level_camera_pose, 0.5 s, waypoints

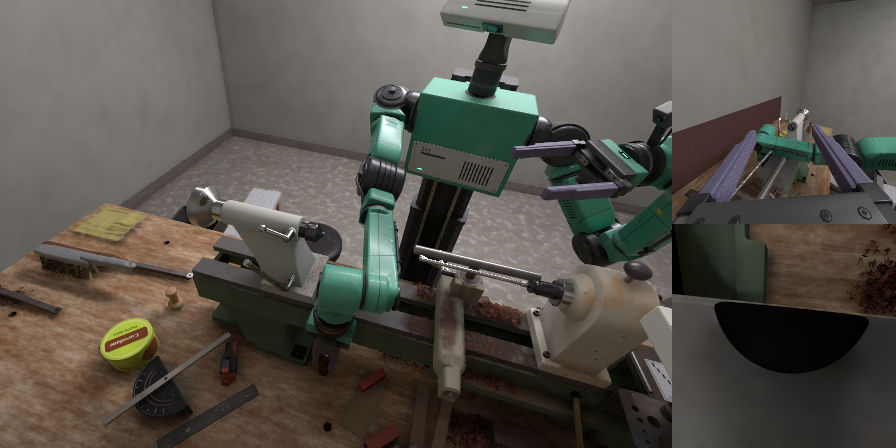R 15 609 299, -6 100 -1, 96 6 -27, 21. L 308 214 399, -99 7 -12, -13 -17 98, 80. Camera 660, 4 64 77, 100 -7 0
R504652325494600499596506473021 L577554350401507488487483598080

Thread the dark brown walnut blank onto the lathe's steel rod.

R504652325493600499596506473015
